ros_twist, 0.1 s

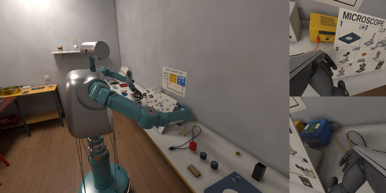R 559 -282 120, -33 76 -56, 87 1 -50, 22, tips 17 21 107, 17 72 107, 6 44 74. L 476 204 166, -31 -77 -55, -86 -1 50, 22, tips 17 -21 107, 17 -72 108, 7 -43 74. Base. Camera -24 -1017 698, 40 85 -36, 90 -44 -4

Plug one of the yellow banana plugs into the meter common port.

right_twist: {linear: {x: -0.018, y: 0.096, z: -0.008}, angular: {x: 0.02, y: -0.03, z: -0.07}}
right_gripper: {position: 0.022}
right_thumb: {thumb_x: 0.000, thumb_y: 0.000, thumb_z: 0.000}
right_index: {index_x: 0.000, index_y: 0.000, index_z: 0.000}
right_middle: {middle_x: 0.000, middle_y: 0.000, middle_z: 0.000}
left_twist: {linear: {x: 0.181, y: 0.067, z: -0.082}, angular: {x: 0.00, y: 0.01, z: -0.08}}
left_gripper: {position: 0.021}
left_thumb: {thumb_x: 0.000, thumb_y: 0.000, thumb_z: 0.000}
left_index: {index_x: 0.000, index_y: 0.000, index_z: 0.000}
left_middle: {middle_x: 0.000, middle_y: 0.000, middle_z: 0.000}
cmd_vel: {linear: {x: 0.000, y: 0.000}, angular: {z: 0.00}}
